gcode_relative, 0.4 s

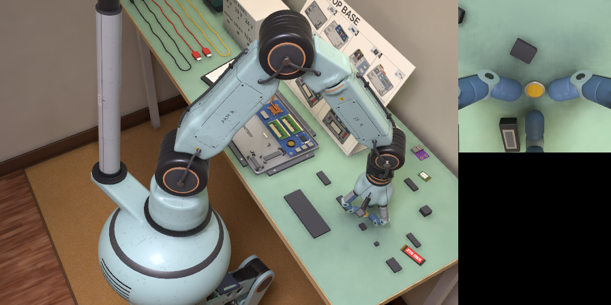R 272 -322 9, 0 0 -100, 27 96 0, 27, tips 0 -21 133, 19 11 132, -19 11 133. Base. Camera -512 -629 1199, 44 45 -78, 71 -70 0

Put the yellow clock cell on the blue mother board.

G91 G1 X-0.2 Y0.2 Z-8.2 A0.0 B0.0 C-0.3 S26.5
